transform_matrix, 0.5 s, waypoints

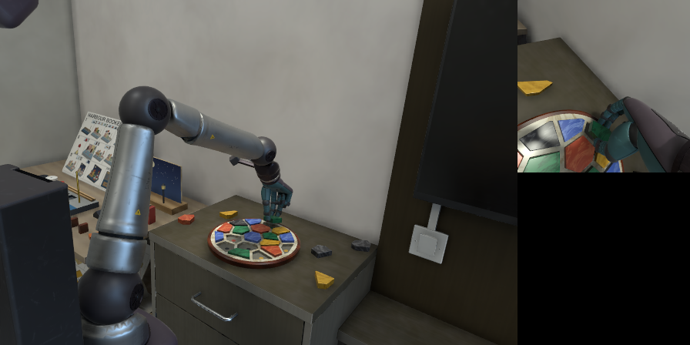R 606 -60 53, -13 -8 -99, 99 -1 -13, 23, tips 15 28 124, 23 65 125, 6 66 125, -10 43 56, -22 42 51. Base. Camera -351 -512 548, 84 44 -32, 48 -87 6
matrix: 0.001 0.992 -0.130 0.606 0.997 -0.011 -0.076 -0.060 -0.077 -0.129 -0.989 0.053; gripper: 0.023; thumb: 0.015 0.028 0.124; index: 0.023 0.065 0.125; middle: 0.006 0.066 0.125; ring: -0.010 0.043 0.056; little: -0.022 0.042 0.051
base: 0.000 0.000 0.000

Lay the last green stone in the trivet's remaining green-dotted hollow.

matrix: -0.032 0.993 -0.110 0.604 0.994 0.020 -0.108 -0.058 -0.105 -0.113 -0.988 0.042; gripper: 0.008; thumb: 0.016 0.041 0.121; index: 0.022 0.059 0.124; middle: 0.006 0.058 0.122
